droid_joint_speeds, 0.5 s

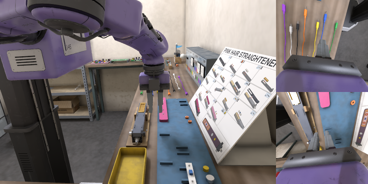R joints 94 39 71 115 60 87 -37, 418 -100 99, 1 0 -100, 100 -2 1, 22. L joints 97 94 70 107 80 88 -108, 403 414 121, -1 -34 -94, -100 2 0, 0. Torso joints 783. Base. Camera 423 -661 348, -10 94 -32, 99 9 -7

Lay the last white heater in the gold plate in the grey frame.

[0.09, 0.46, -0.16, -0.19, 0.10, -0.11, -0.60, 0.77, 0.00, 0.00, 0.00, 0.00, 0.00, 0.00, 0.00, 1.00, 0.000, 0.000, 0.000, 0.000]
